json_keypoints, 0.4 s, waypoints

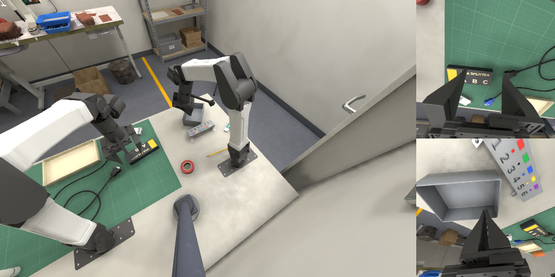R 387 -222 71, 11 22 -97, -87 49 1, 3. L 268 102 111, -5 3 -100, -7 100 3, 75. Camera -100 -36 632, 46 -28 -84, -52 -86 0
{"right": {"points": [374.1, -248.4, 187.6, 397.5, -227.5, 71.2, 377.5, -216.1, 71.5]}, "left": {"points": [274.0, 98.6, 230.7, 264.9, 149.5, 112.5, 271.8, 54.8, 109.3]}}

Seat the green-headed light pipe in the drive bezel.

{"right": {"points": [292.7, -241.7, 201.3, 310.7, -239.1, 82.2, 300.4, -219.7, 83.1]}, "left": {"points": [274.1, 98.4, 230.6, 264.9, 149.4, 112.4, 271.7, 54.7, 109.2]}}
